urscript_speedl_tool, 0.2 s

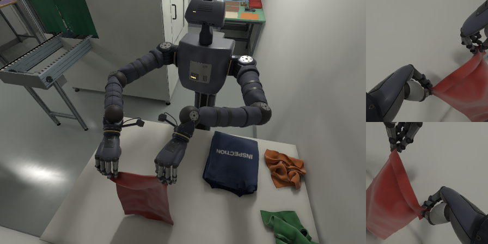R -259 611 286, -10 88 -47, 15 -45 -88, 2, tips 17 38 124, 22 55 127, 5 56 126, -13 47 122, -28 49 109. L -67 557 242, -11 87 -47, 52 45 73, 0, tips 16 -38 125, 22 -53 126, 7 -50 126, -12 -47 122, -27 -49 109. Base. Camera 1767, -1 75 66, 100 1 0

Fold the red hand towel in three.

speedl(in_tool([0.040, -0.118, 0.059, 0.11, 0.02, -0.02]), a=5) # right
rq_move(255) # right
set_thumb([0.000, 0.000, 0.000]) # right
set_index([0.000, 0.000, 0.000]) # right
set_middle([0.000, 0.000, 0.000]) # right
set_ring([0.000, 0.000, 0.000]) # right
set_little([0.000, 0.000, 0.000]) # right
speedl(in_tool([0.046, 0.124, 0.062, -0.10, 0.06, -0.02]), a=5) # left
rq_move(255) # left
set_thumb([0.000, 0.000, 0.000]) # left
set_index([0.000, 0.000, 0.000]) # left
set_middle([0.000, 0.000, 0.000]) # left
set_ring([0.000, 0.000, 0.000]) # left
set_little([0.000, 0.000, 0.000]) # left
set_base([0.000, 0.000, 0.00])
